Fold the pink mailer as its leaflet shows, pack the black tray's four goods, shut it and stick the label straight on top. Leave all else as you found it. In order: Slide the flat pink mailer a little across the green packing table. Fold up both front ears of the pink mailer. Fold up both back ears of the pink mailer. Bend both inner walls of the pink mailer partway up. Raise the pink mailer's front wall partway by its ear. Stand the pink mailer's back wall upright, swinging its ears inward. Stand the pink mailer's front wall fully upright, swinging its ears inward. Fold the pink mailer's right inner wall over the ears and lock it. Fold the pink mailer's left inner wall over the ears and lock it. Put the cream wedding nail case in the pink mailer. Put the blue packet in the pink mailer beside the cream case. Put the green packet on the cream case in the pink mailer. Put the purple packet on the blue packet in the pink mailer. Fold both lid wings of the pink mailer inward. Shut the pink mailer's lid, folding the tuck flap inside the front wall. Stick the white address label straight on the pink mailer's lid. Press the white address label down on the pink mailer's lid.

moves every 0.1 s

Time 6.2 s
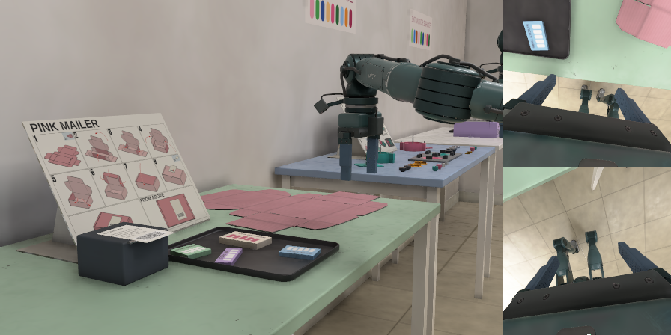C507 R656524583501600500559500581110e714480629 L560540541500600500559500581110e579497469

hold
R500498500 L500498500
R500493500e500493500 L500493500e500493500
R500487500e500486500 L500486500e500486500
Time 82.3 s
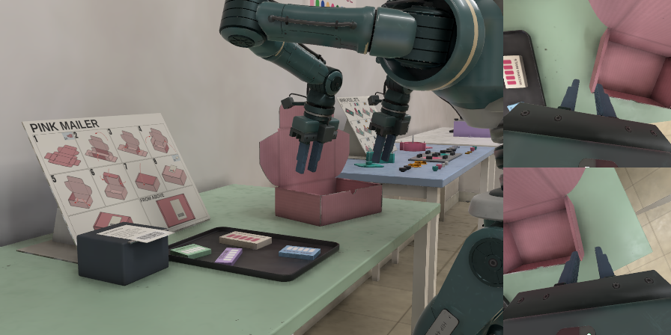C507 R590544626483596520575500566030e661465650 L535543580482596520575500566030e502464514

hold
hold
B499500501
B491498506
B478495515
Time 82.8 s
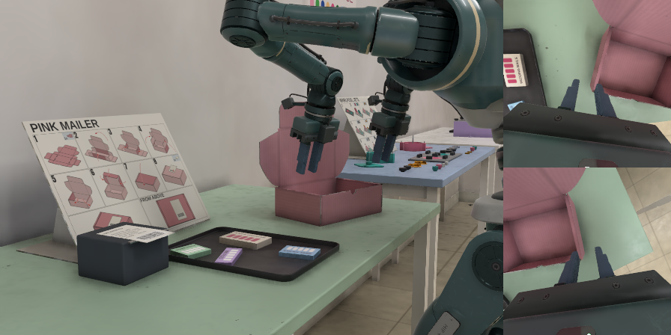C507 R590544626483596520575500567030e661464650 L536544579482596520575500566030e503464512

B468493521
B469493520
B482496512
hold
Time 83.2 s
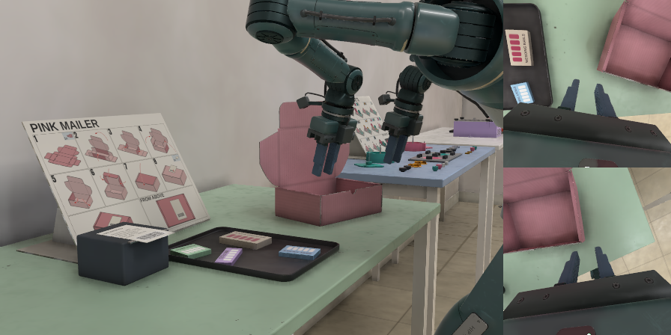C507 R596544616481596520571500570030e664464645 L543543567481596519571500570030e513464499

hold
hold
hold
hold
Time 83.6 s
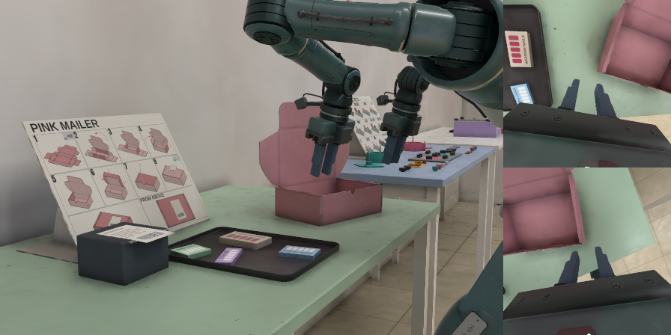C507 R595544617481596519571500570030e663464645 L542543567481596519571500570030e513464500

hold
R510497508 L488501500500500500540
R521494517499500499500 L474503500499501499540
R531491525 L460504500498501498540
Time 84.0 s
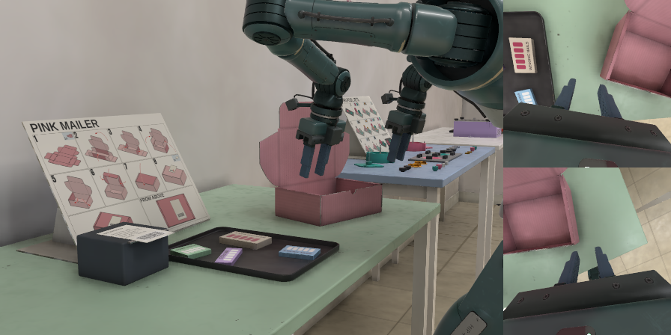C507 R599543620482597519571500570030e670464645 L537544568482597518572500570042e512464497

R537490530499500499500 L451506499498501498540
R541489532498500498500 L446506497498501499500
R542488532e558502486 L444506492498500499500e500503483
R538489530499500498500 L450504480499497499500e500502474
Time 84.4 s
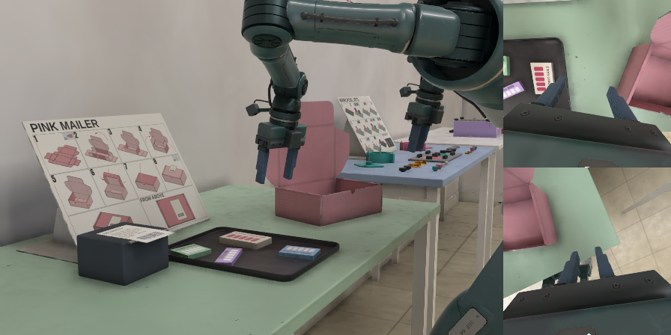C507 R617538634483597516571500570030e694465642 L513547565485598515572500569082e512466489

R534490527499500498500 L458503466499494499500e502501465
R528492522 L472505455500489499500
R522494518499500499500 L481510451500486500500
R513496511 L488519457500488501500
